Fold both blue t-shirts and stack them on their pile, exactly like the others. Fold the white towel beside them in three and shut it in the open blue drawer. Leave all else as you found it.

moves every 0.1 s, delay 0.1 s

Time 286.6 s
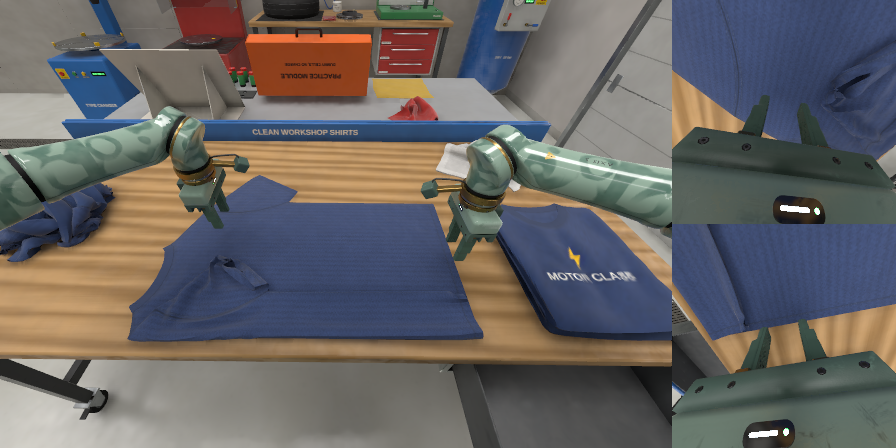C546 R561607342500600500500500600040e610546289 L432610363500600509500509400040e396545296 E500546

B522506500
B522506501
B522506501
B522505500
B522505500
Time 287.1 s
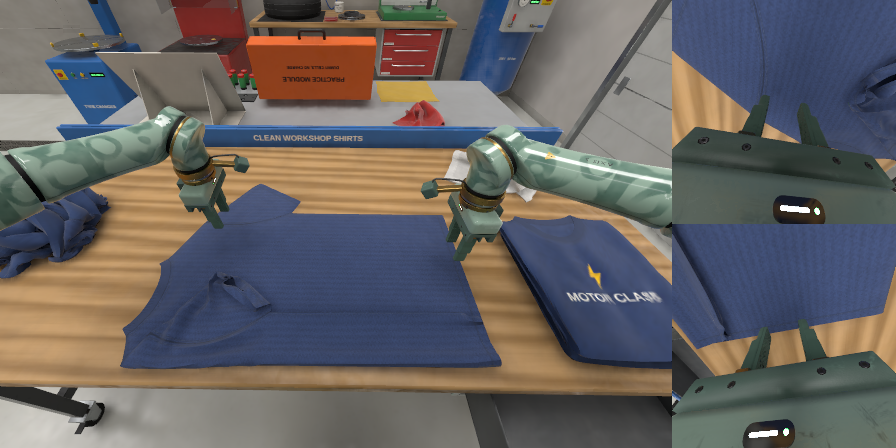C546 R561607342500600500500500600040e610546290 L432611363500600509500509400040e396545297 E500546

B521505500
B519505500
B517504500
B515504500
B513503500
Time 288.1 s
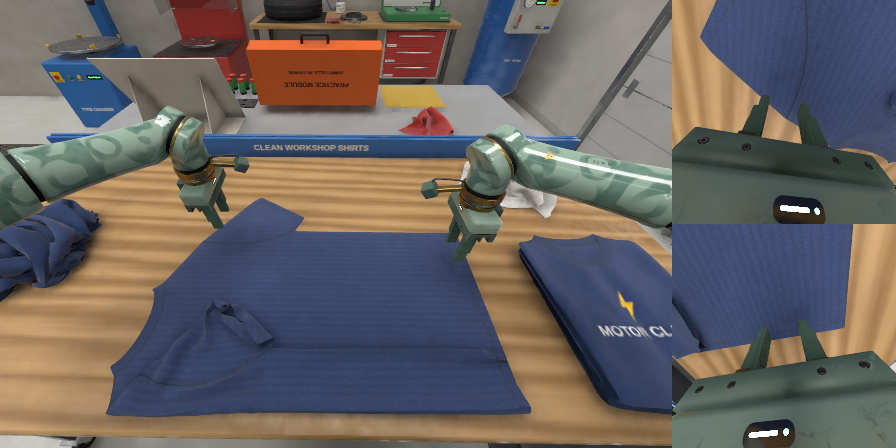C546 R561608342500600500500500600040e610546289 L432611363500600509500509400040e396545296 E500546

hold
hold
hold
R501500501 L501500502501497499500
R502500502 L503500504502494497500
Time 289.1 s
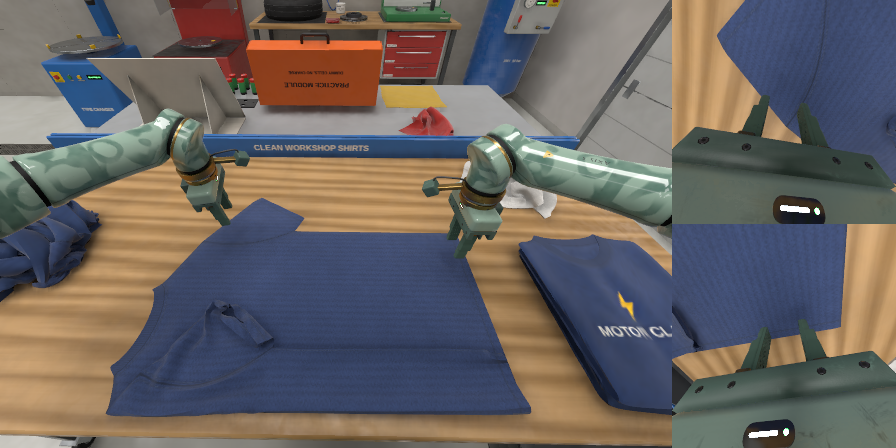C546 R563608344500600500500500600040e610547290 L434611367506599514517513402040e397547296 E500546

R503502505 L504501510504488495500
R503502505 L504502510505487494500
R503502506 L505501510505487494500
R503501507 L505501510505487494500
R504501507 L505501512505486494500
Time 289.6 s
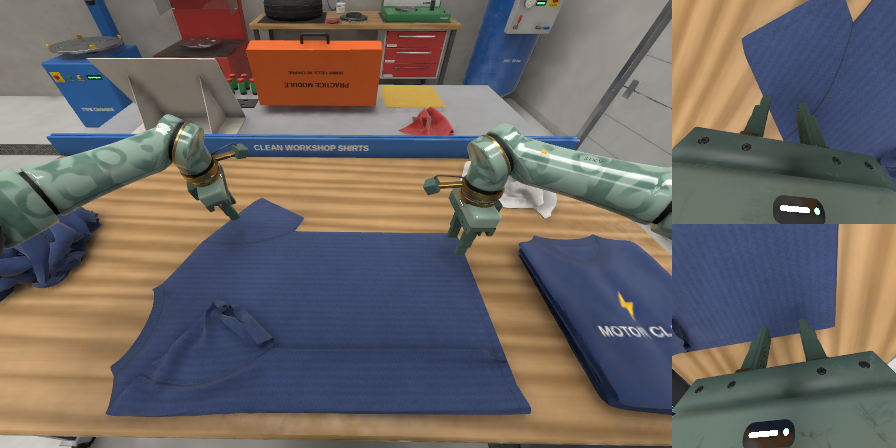C546 R564610348500600500500500600040e608547291 L437612373511596524540518410037e397551295 E500546

R504502507 L505502512505485494500
R504503507500500500503 L505502512506485493500
R504502507 L505502512506485493500
R504502507 L505502512505485493497
R504502507 L506501513505485493500
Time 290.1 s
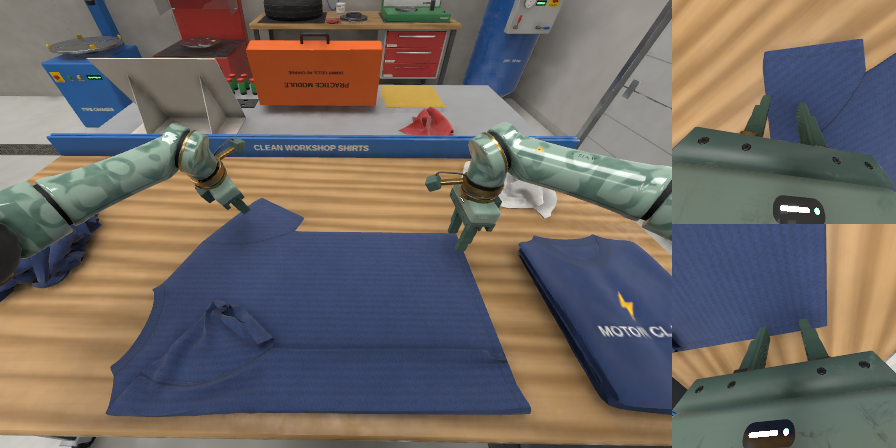C546 R567611352500600500500500600043e606548292 L439614379514592537566519427037e398555295 E500546

R504502507 L505501513506485493500
R504502507 L504501513506484494500
R504502506 L504502512506485494500
R504502506 L505501512506485494500
R504502507 L504501511505485494500
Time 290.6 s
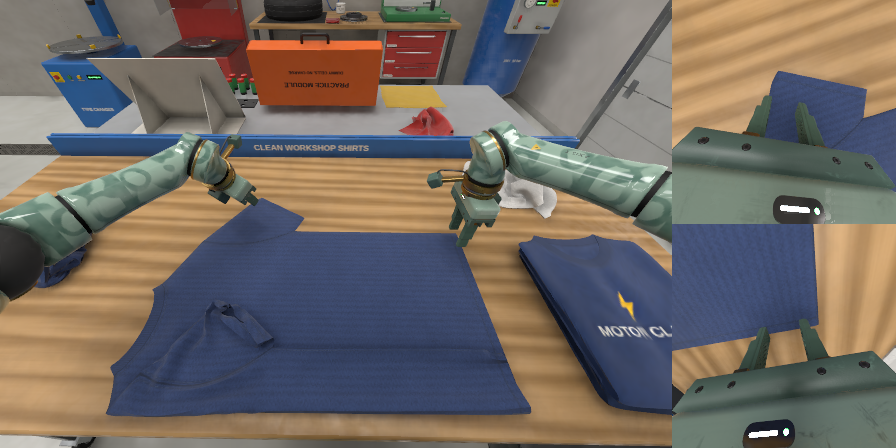C546 R569612356500600500500500600043e604548293 L442615387512586550586516451034e401560295 E500546

R504502507 L504501511505486494500
R503502506 L504501510505487494500
R503502506 L503501510505488494500
R503501505 L503501510504488494500
R503501505 L503501509504488495500
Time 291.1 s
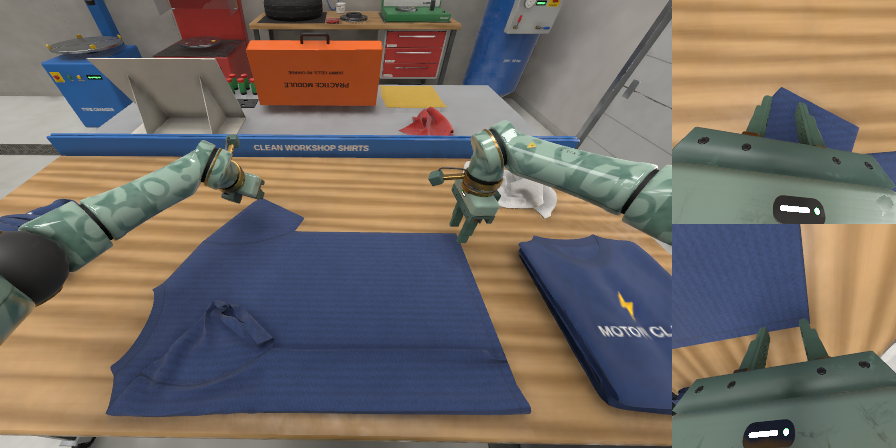C546 R571614359500600500500500600043e602549295 L444616393508580559597509476034e405564296 E500546

R503501505 L503501508504489496500
R503501504 L502500507504490496500e506499503
R503501504 L501500506503491496497e505495504
R502501503 L502500506503492496500e505496504
R501501503 L502501505503494497500e505498503
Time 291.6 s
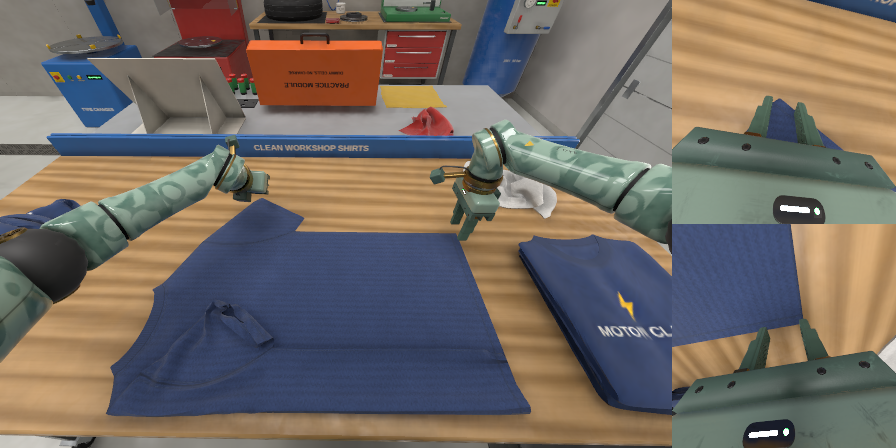C546 R572615362500600499500501600043e600549296 L445617397501575566600501497031e410564298 E500546

R501500502 L501500502502496499500
hold
L500499499500500500500
hold
hold
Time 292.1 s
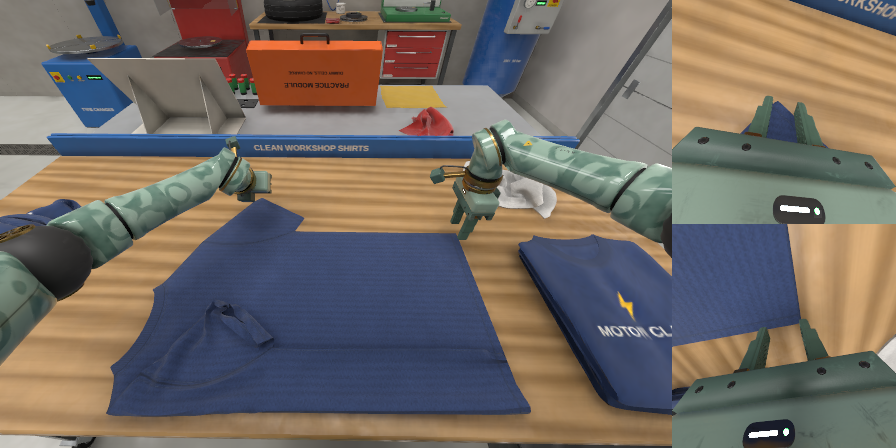C546 R573615363500600500500500600043e599549297 L446617398500574567600500500031e411564299 E500546

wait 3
R500499499
hold
hold
R500507499 L499506499
R499515499501500501500 L499514499
R499518499 L499518499
R500516499 L498516498
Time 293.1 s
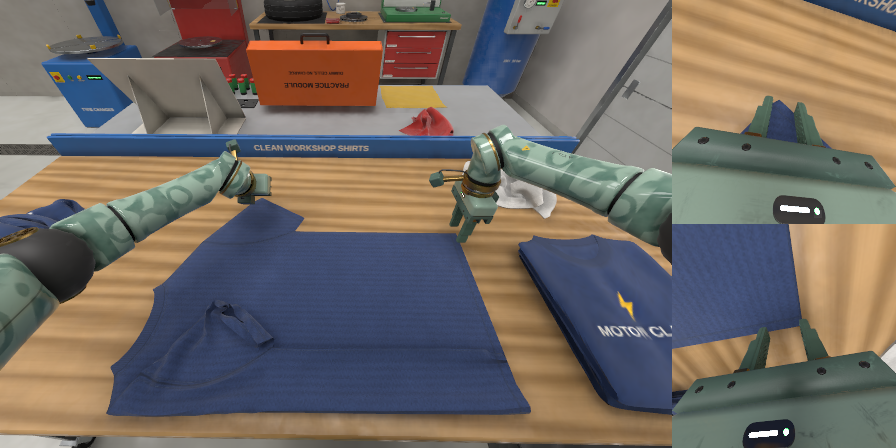C546 R572618363500600500500500600043e599551296 L445620398500574567600500500031e412566298 E500546

R500510500 L498509499
hold
hold
R500499499
hold
R500500499 L500501499
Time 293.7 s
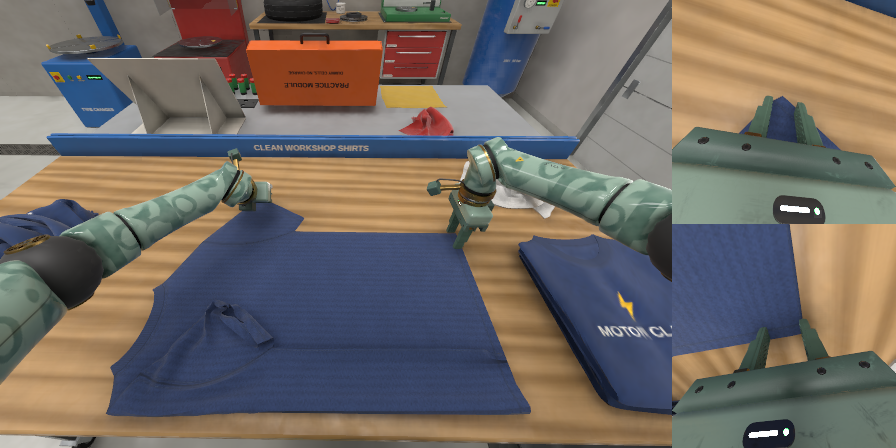C546 R572623363500600500500500600043e598554296 L445625398500574567600500500031e413568298 E500546

R500502500 L500502499
R500502500 L500503499
R500502499 L500503500
R500502499 L500503500
R500503499 L500502499
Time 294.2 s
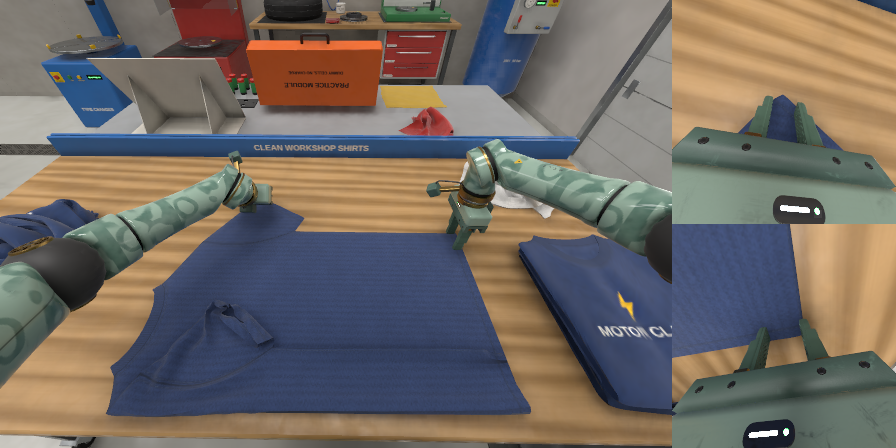C546 R572624363500600500500500600043e598554296 L445626398500574567600500500031e413569298 E500546

R500503499 L500502499
R500503500 L500503500
hold
hold
R500502499500500500492 L500503500499500500494
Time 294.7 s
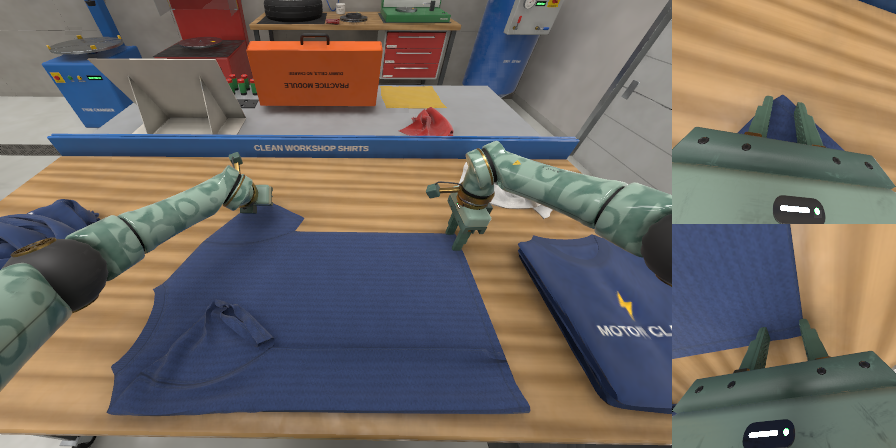C546 R572625363500600501500499600043e598555297 L445627398500574567600500500031e413569298 E500546

R500503498
R500503497500500500490 L500503499499500500494
R500503496500500500493
R500503496500500500490 L500504500500500500495
R500503496
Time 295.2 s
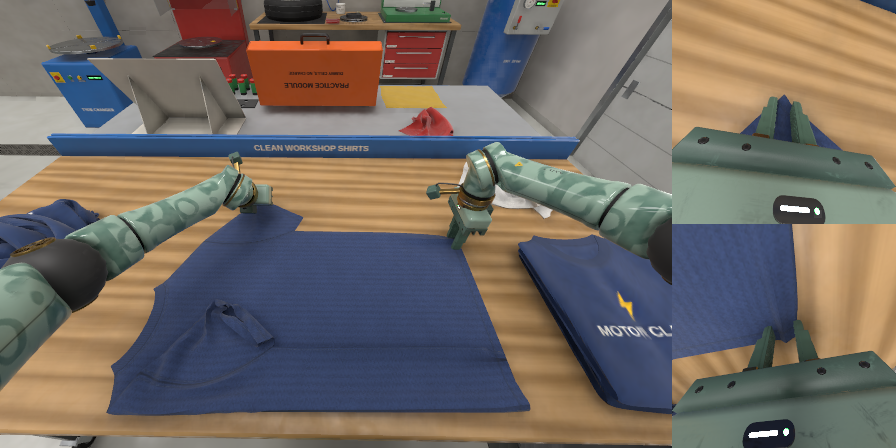C546 R572625362500600501500499600021e599555296 L445627398500574567600500500015e413569298 E500546

R500503496499500500492 L500503500499500500495
R500503496
R500503496500500500495 L500503500499500501497
R501503495
R501503495500500500495 L500503499499500500495
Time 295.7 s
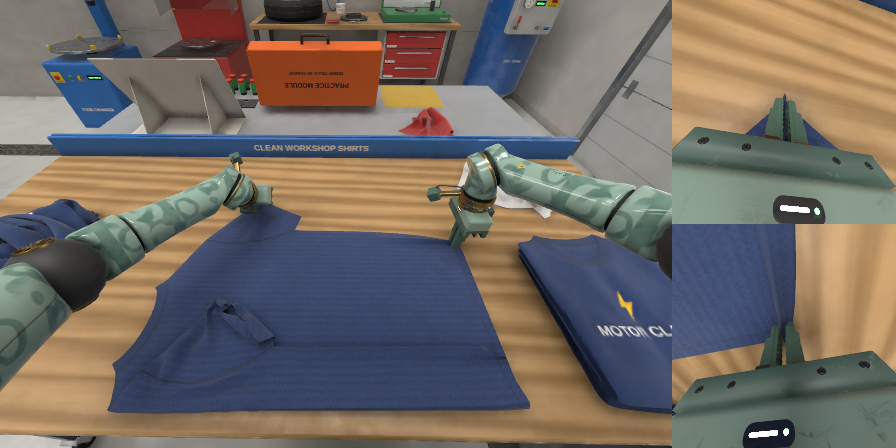C546 R572625360500600501500499600007e600555295 L445627398500574567600500500005e414569298 E500546

R500503495
R500504496
R500503497
R500503498499500500500 L500504500
hold
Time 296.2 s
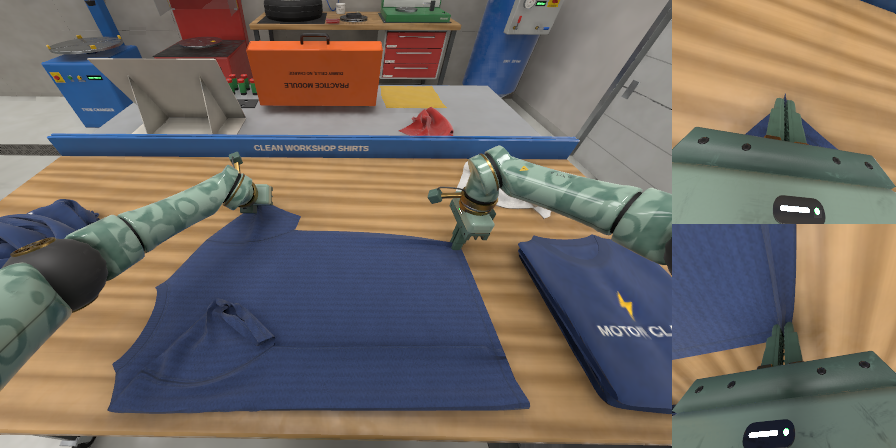C546 R572625359500600501501499600004e602555294 L445627398500574567600500500003e413569298 E500546

hold
hold
R500500498 L499493495
R500497497 L499482490
R501495497499500500500 L499474488
R501492497 L500473485
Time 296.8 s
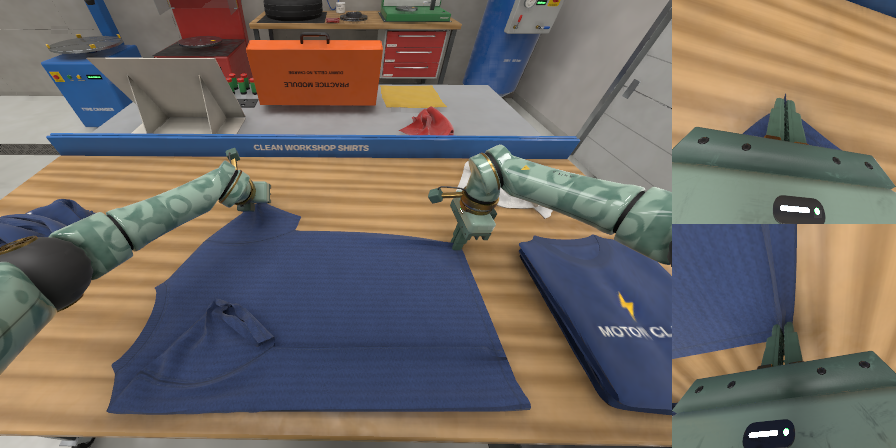C546 R572624357500600500501500600004e603554293 L445620394500575567600500500003e408566296 E500546

R500492496501500500500 L499474480
R500492495503500500500 L499474476500500501500
R499492493503499500500 L499474472
R500492493503500500500 L499473472
R500492494503500500500 L498474472
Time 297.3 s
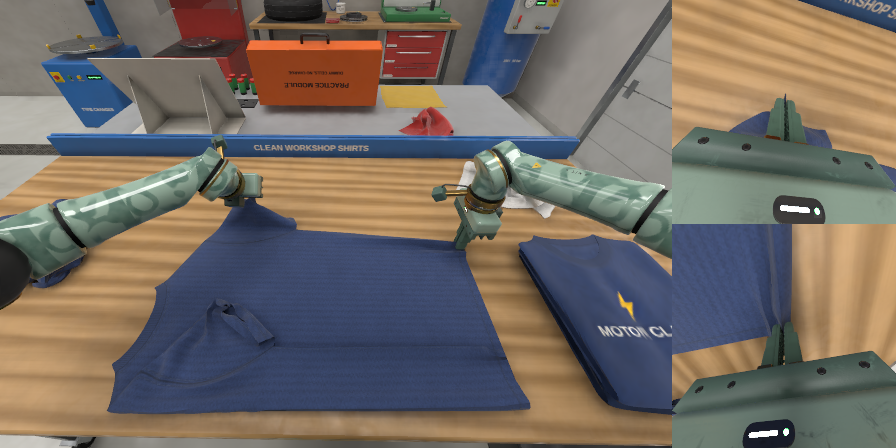C546 R572620355500600503500497600004e606552291 L444608383500574567600501500003e398561293 E500546

R500492494503500500500 L498474472
R500492493502500500500 L499473472
R500493493503500500500 L499474471
R501494492504500500500 L499478470
R501495490505500500500 L499482468
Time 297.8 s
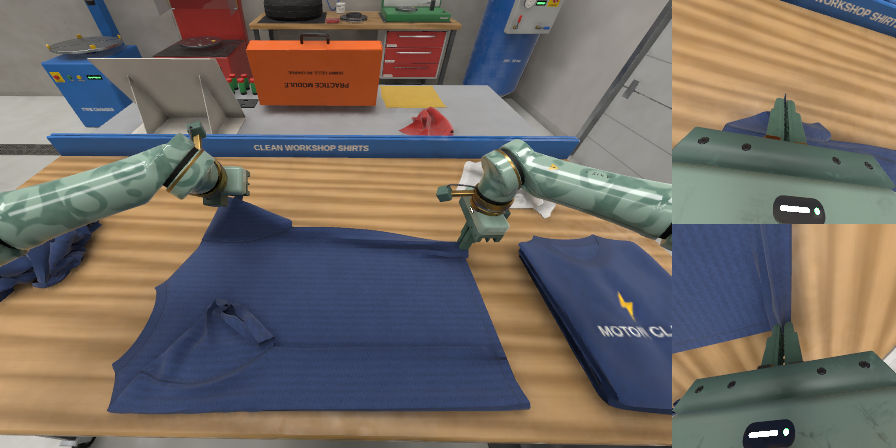C546 R572616352500600509500491600004e611550288 L443594368500574567600500500003e387554287 E500546

R500496489506500500500 L499484467
R500496489506500500500 L499484467
R500496489505500500500 L499484468
R500496489505500500500 L499484468
R500496488506500500500 L499484467
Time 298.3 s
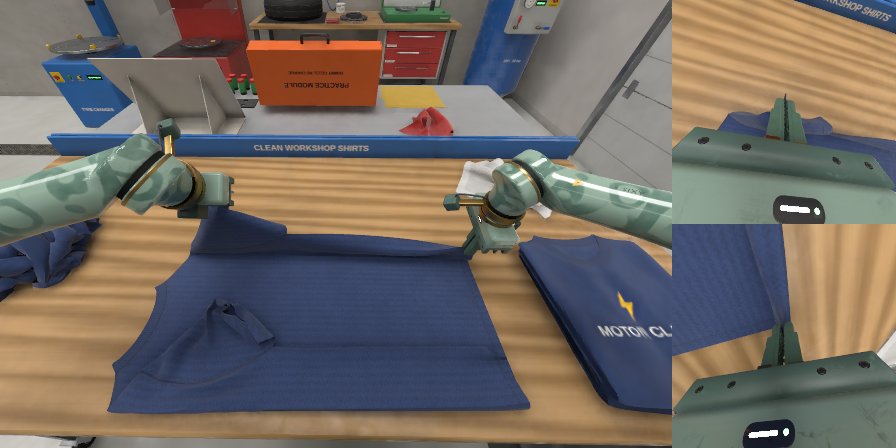C546 R572614346500598519501481598004e617550281 L443585351500575567600500500003e380549281 E500546

R500495489506499500500 L499485469
L499491480
R500499498501500500500
hold
hold
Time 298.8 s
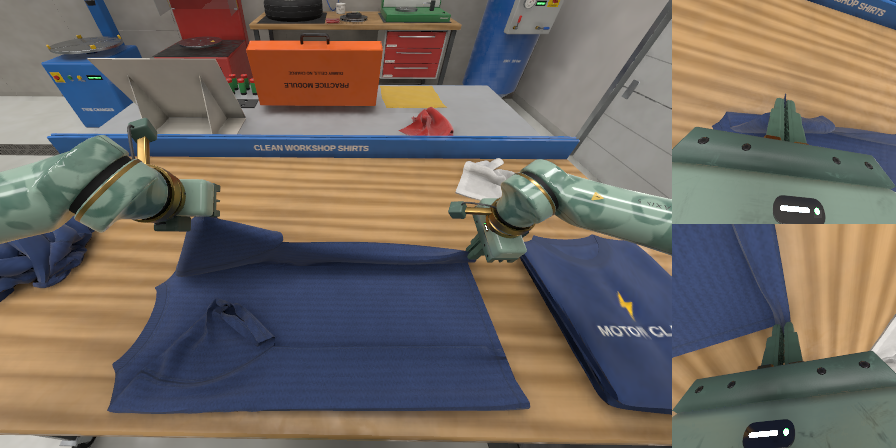C546 R572612343500597525500475597004e621550277 L442581341500575566600500500003e376546277 E500546

hold
hold
L500499500
hold
R500500501 L500499501 B499500500
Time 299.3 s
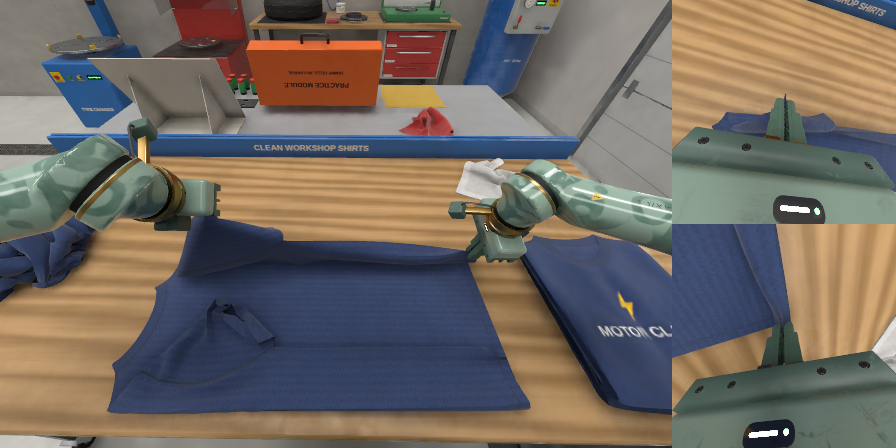C546 R572612343500597525500475597004e621550276 L443580341500575566600500500003e376546277 E500546

R501500503 L501499503 B497501500
R501499505 L501499505 B494501500
R501499507 L501499506e501497503 B493501499
R501499508 L501499507 B491502499
R502500511 L502499510 B490503499
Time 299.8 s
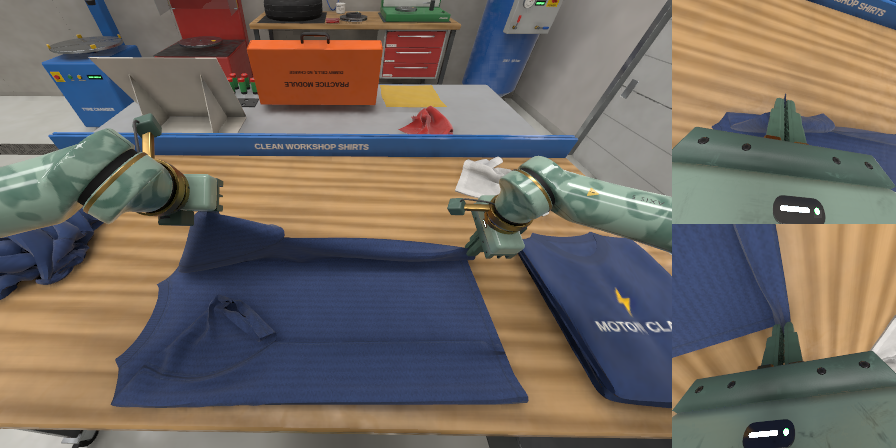C546 R573612346500597525500475597004e620550278 L443580344500575566600500500003e377545278 E500546

R502499512 L502500511 B488503500
R502499513 L502499512 B487502500
R503499513 L502499513 B486502499
R503499514 L503499514 B485503499
R502500515 L503499514 B484504499
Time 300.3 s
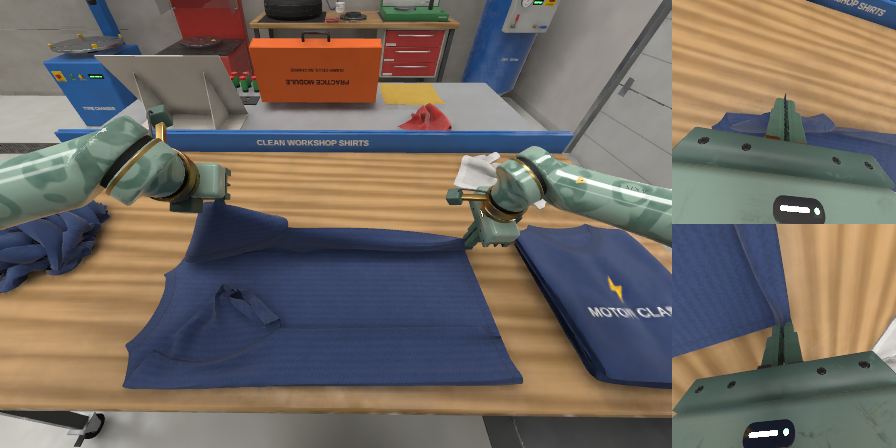C546 R574612353500597525500475597004e618550282 L444580350500575566600501500003e379545282 E500546

R502499516 L502499514 B484504499
R503499516 L502499514 B484503499
R503500516 L503499515 B485503499
R503500515 L503499515 B485503500
R502499514 L502499514 B485503500
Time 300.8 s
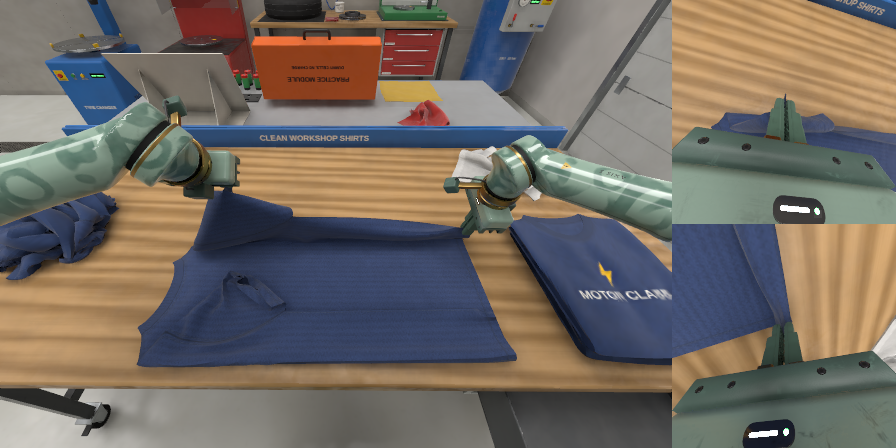C546 R575612361500597525500475597004e613550287 L446580359500575566600501500003e383546286 E500546

R502499513 L502499512 B486503499
R502499512501499500500 L503499511 B488503499
R502500512 L502500511 B489502499
R502500510 L501500509 B490502500
R501499507 L501499507 B492502500
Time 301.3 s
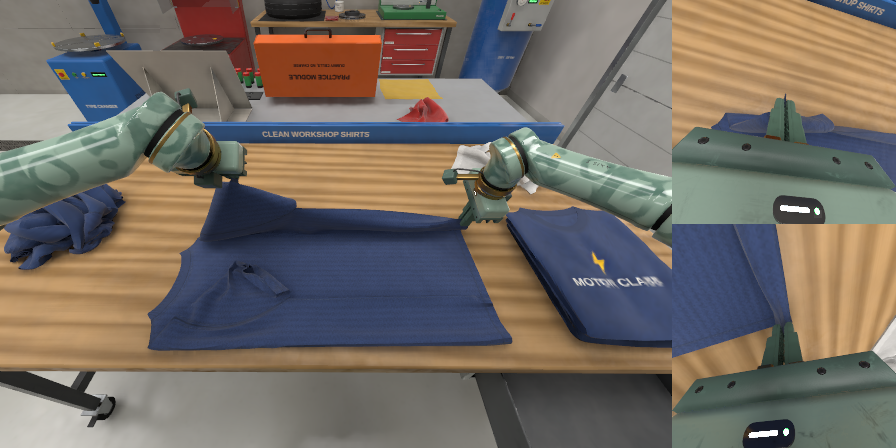C546 R577612368500597525499475597004e609551290 L447581365500575566600500500003e387546289 E500546

R501499506 L501498505 B493501500
R501500505 L501499504 B495501499
L501499502
R500499501
hold
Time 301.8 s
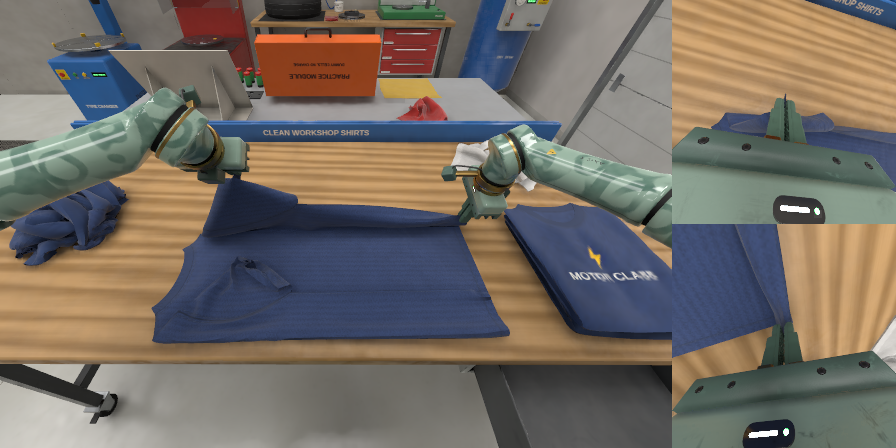C546 R577612371500597526499474597004e607551291 L447580368500575566600500500003e388547290 E500546

hold
hold
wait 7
R500501496503500500500 L500507487497500500500
R499502491505500500500 L499514474495500500500
R499501489506500500500 L499517468494499500500
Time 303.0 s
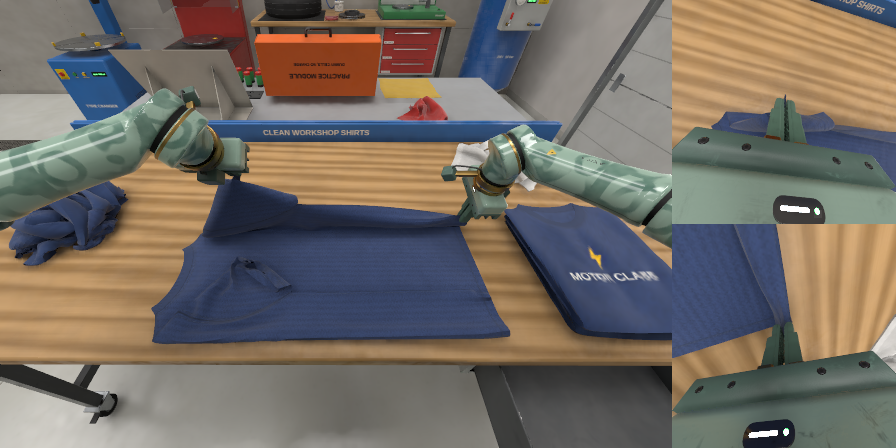C546 R577613370500596527499473596004e608551290 L447581366500576565600500500003e388547289 E500546

R500501489505500500500 L498518469493499500500
R500502490505500500500 L499518470492500500500
R499503491506500500500 L499518470493500500500
R499503491505500500500 L499518473495500500500
R500502493503500501500 L499519478496500500500
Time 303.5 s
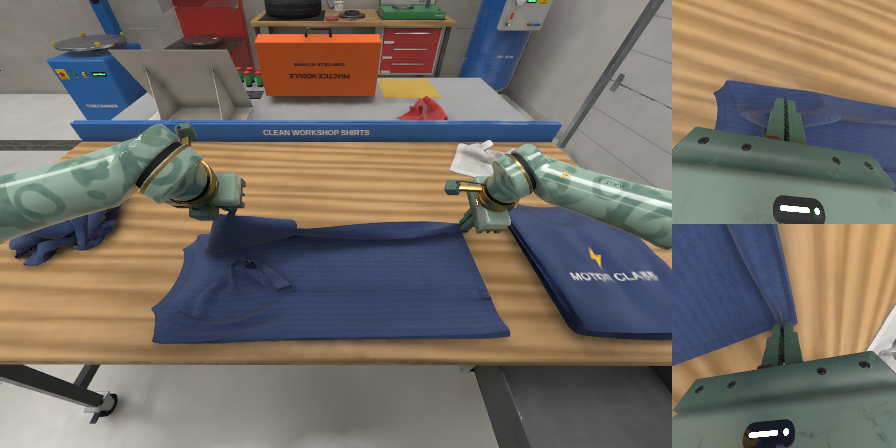C546 R577614365500593537499463593004e614553284 L447591349499583556600500501003e383549284 E500546

R500503494503500501500 L499520482497500500500
R500504494503500500500 L499520482498500500500
R500504494503500500500 L500519481498500500500
R500503494503500500500 L500520481497500500500
R500503494503500500500 L500520481497500500500
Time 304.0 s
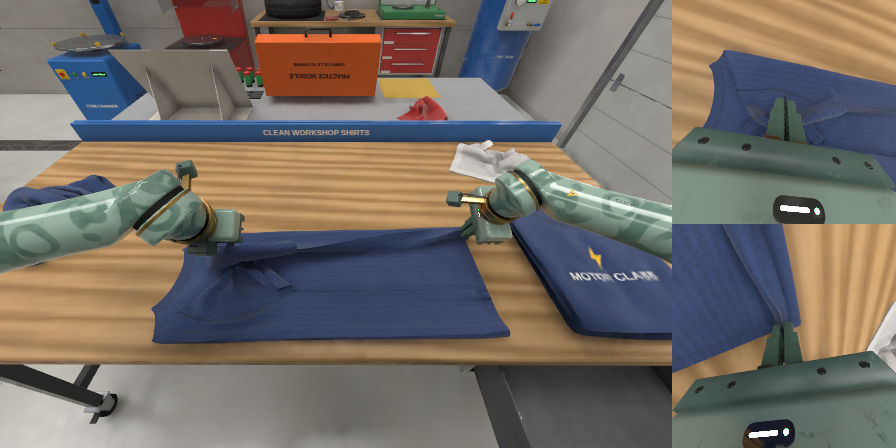C546 R577616362499591542500458591004e618554280 L446602339500586551600500501003e380553281 E500546

R500503495503500500500 L499519482498500500500e496499496
R500504495503500500500 L499520482497500500500e498493499
R501505495503500500500 L500520484497500500500e499494500
R500506495 L501520484497500500500e500495501
R500506495502500500500 L500520484497500500500e500494502
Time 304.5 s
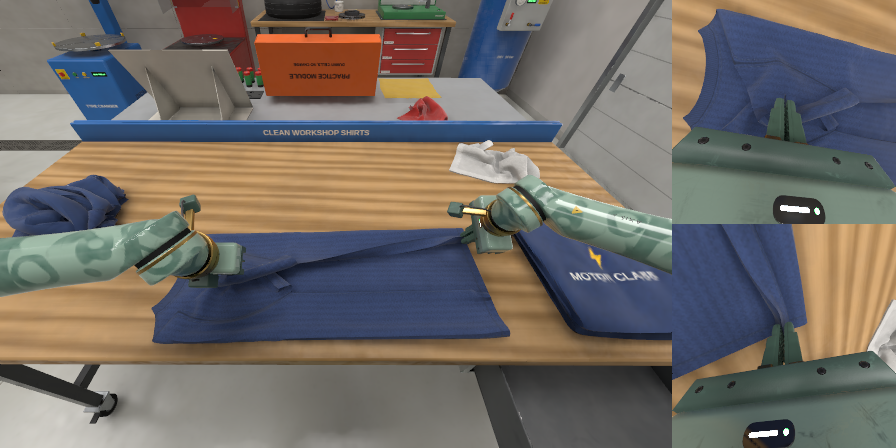C546 R577618359499588547500453588004e620556277 L446613329500588547600500501003e379553279 E500546

R500505495503500500500 L500519485496500500500e501493504
R500504496 L501518486e503492506
R500502498 L501511491498500500500e502494504
R500501499501500500500 L500503496
hold
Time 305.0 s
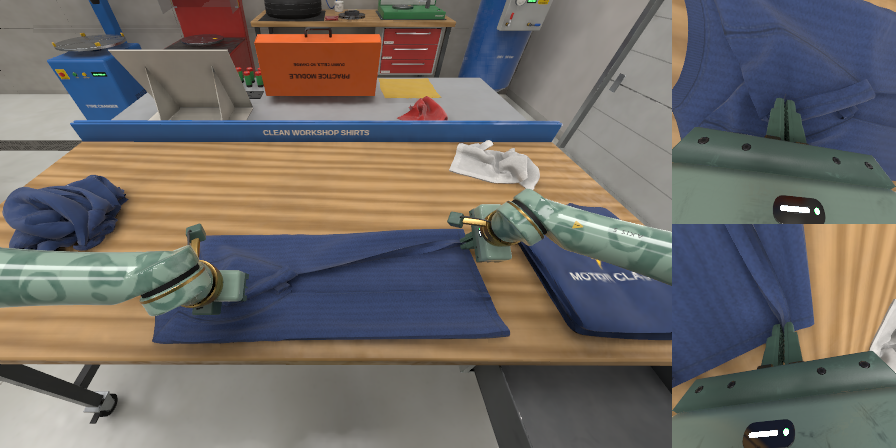C546 R577621357499587550499450587004e621557275 L446622322500590543600500501003e380550281 E500546

hold
hold
hold
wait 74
R500499492498500499500 L500501499497500500500
R500499486496500499500 L499503498495500500500
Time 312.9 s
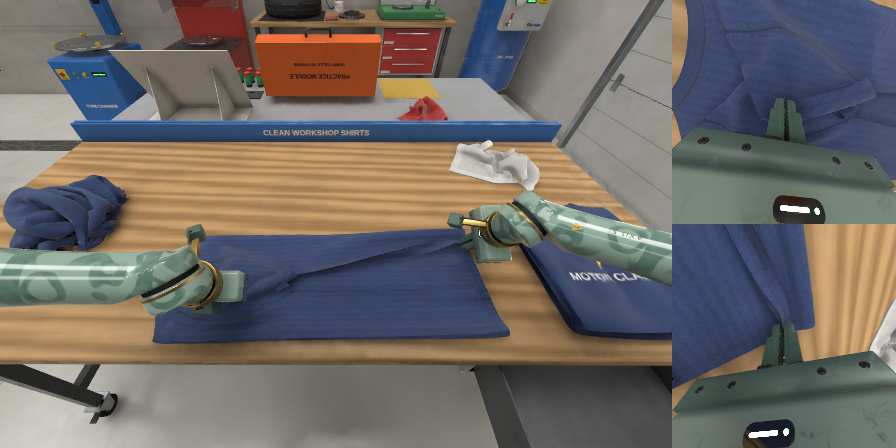C546 R577621357499587550499450587004e621557275 L446622322500591542600500501003e380550281 E500546

R500500489 L500502499496500500500
L500500499
hold
hold
hold
